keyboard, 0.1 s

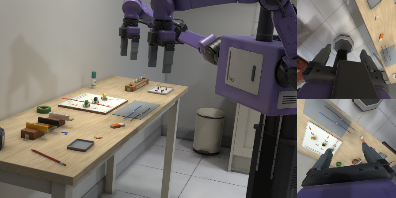R -63 273 1841, 0 100 0, 45 0 -89, 94. L 56 242 1425, 0 100 0, -45 0 89, 94. Camera 1353, 2 24 97, 100 -8 0

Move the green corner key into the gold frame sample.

R> f8 L> f8
